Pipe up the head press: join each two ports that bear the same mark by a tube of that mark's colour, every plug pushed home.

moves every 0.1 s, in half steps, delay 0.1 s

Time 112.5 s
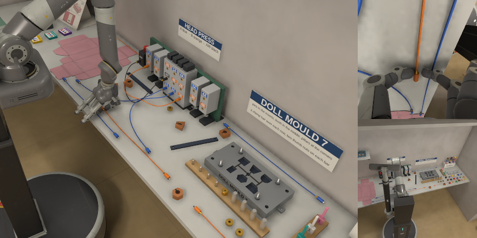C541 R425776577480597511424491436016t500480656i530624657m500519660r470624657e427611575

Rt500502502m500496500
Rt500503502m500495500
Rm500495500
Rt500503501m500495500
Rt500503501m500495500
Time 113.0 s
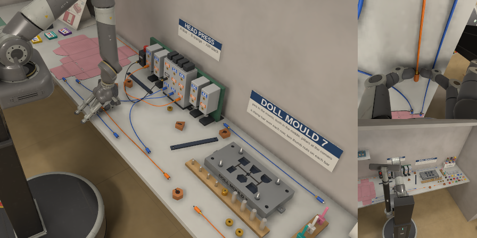C541 R425776577480597511423491436009t500483657i530624657m500515660r470624657e427611575

Rm500495500
Rt500498501m500499500
Rt500506497i500498501m500487492r500497503
Rt500514491i500495504m500475482r500493506
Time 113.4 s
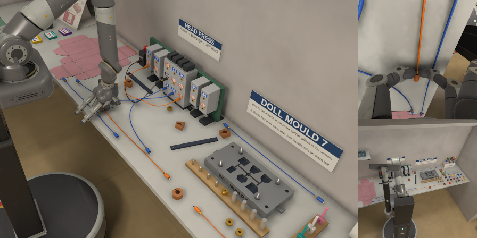C541 R425776577480597511423491436005t500484657i530624657m500512661r470624657e427611575

Rt500520487i500492507m500468474
Rt500521487i500492506m500470477r500492506
Rt500519488i500494504m500472479r500492506
Rt500517491i500495504m500475483r500492506
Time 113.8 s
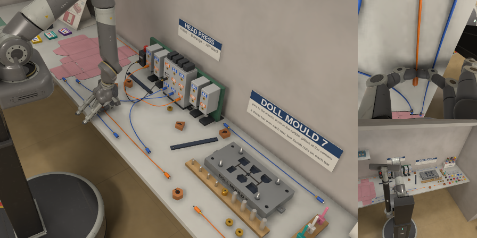C541 R425777577480597511423491436000t500486656i530614666m500507658r470616664e427611575

Rt500515491i500494504m500476484r500492505
Rt500514493m500479486r500493504
Rt500514492i500498501m500477485
R498498499t500515492m500477484r500495503
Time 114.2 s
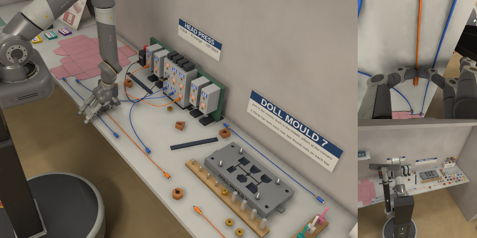C541 R425776577480597511423491436000t500487656i530607671m500508659r470607670e427611575

R497482501t500515491i500500499m500476483r500496502
R498460504t500516490i500498501m500475482r500496502
R498428504t500514492i500494503m500477485r500494503
R498404504t500511494i500492505m500482489r500493504
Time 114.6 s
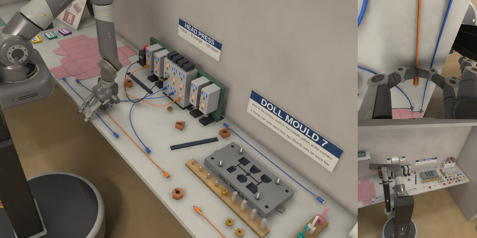C541 R425770578480597511423491436000t500487657i530606671m500508660r470602673e420603575

R502388505i500492504m500481488r500493503
R506382502t500514492i500494503m500478485
R509378499t500516490m500475482
R512380498499504502500t500518488i500497501m500472479
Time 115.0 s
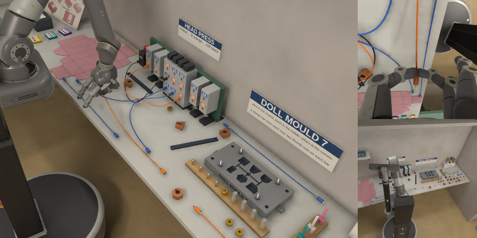C541 R425745578480597511423492437000t500487658i530598675m500508660r470594676e398585569

R520396498499516502500t500520486m500469476
R532418496499530502500m500469475r500501500
R544454493498544504500i500501500m500468474r500502500
R552486490498554506500t500521485
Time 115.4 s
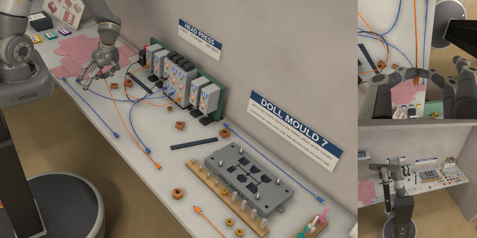C541 R431725578482597514414491450000t500488658i530595676m500508660r470595676e388576559

R555512489499560506500m500467473
R552524490501560503500
R551530487501560503500t500522484i500499500m500466472r500499500
R551530487501560503500
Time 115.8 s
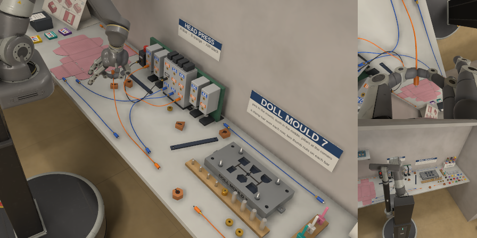C541 R442728575486597521401487493000t500488658i530597676m500508660r470596676e396581563

R553528488501560503500
R551528487502560501500
R550528489502562501500
R551530491504560502500
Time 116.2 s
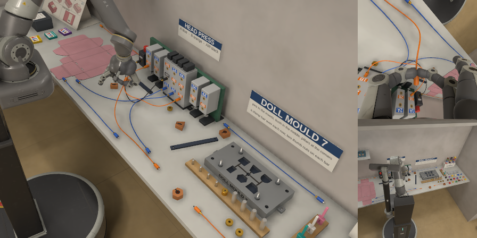C541 R454734573495596527409485538000t500488658i530596676m500508661r470595676e405586566

R559532499504556502500
R566534508502552501500i500499500m500466471r500499500
R575536528503540499500
R583538546503526499500
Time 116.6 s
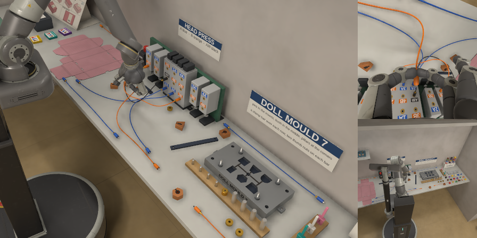C541 R468742574505596528432482571000t500488658i530595676m500508661r470595676e414594569

R587540561
R588540570
R578534566
R566526559
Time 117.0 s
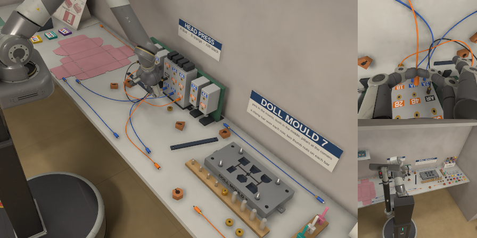C541 R487750587507596528438482577000t500488658i530594676m500508661r470594676e423608577

R551512543
R537504531
R519498517t500521485i500499501m500467473
Rt500518488i500496502m500471478r500496502
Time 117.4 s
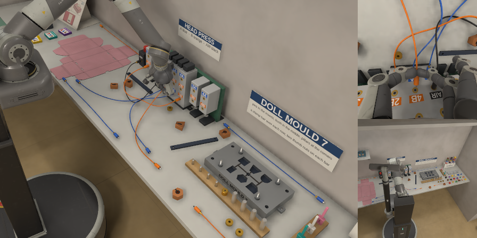C541 R497753595507596528438482576000t500488658i530594676m500508661r470594676e426614580

R500498500t500515490i500492503m500475483r500492503
Rt500512493i500493503m500480487r500493503
Rt500511493i500510496m500482488r500509496
Ri500521489r500521489
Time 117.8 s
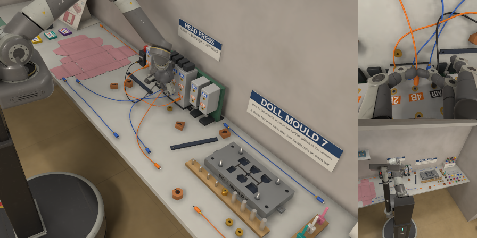C541 R497753596507595529438482576000t500487658i530588679m500508661r470588679e426614580

Ri500521489r500521489
Ri500520487r500521487
Ri500518488r500517489
Ri500514489r500513490
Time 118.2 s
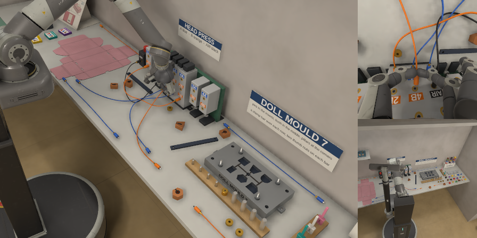C541 R497753596508595529438482576000t500487658i530613666m500508661r470613666e426614580

Ri500510491r500510492
hold
hold
hold
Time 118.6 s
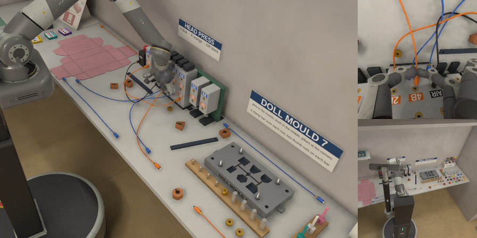C541 R497753595508595529438482576000t500487658i530621660m500508661r470625656e426614580

R509504504498502499500
R516506509499502497500
R515506511
R510502507
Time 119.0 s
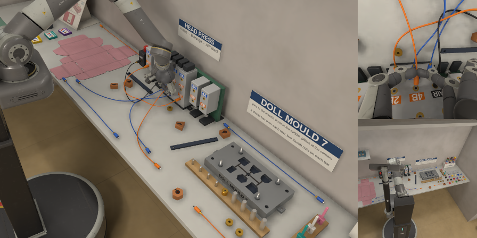C541 R499754597509596528438483577000t500487658i530621660m500508661r470626656e426616581

R507498505
R507498505
R505494504
R503490503
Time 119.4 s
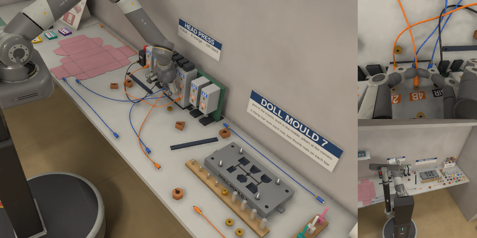C541 R500754597509596528438483577000t500487658i530621660m500508661r470626656e426616581

R504486502
R504484502
R504482502
R506482502i500507494
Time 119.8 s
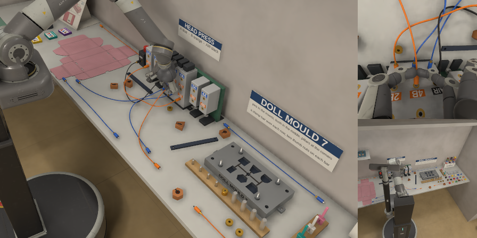C541 R500752597508596528438483577000t500487659i530621660m500508661r470626656e425615581

R506482501
R507482503
R511486505i500503497
R514488508
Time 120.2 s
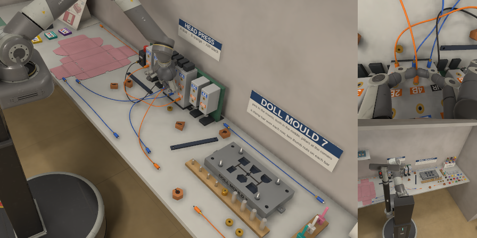C541 R500750597508596528438483577000t500487659i530625656m500508662r470626656e425614581

R515492511
R519490512
R520490515
R522490516
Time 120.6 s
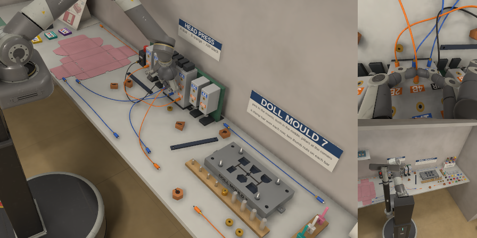C541 R501750597508596528438483577000t500487659i530624658m500508662r470626656e425615581

R518494514
R521494518r500501499
Rm500484489
Rr500502498
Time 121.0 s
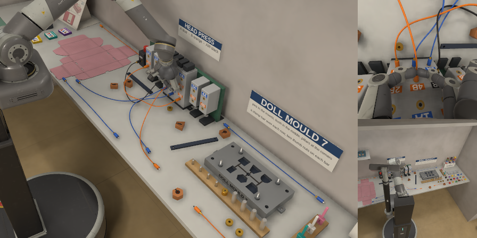C541 R502750598507596528438483576000t500487659i530624658m500508662r470626656e426615581

hold
hold
R509494508
R502496501
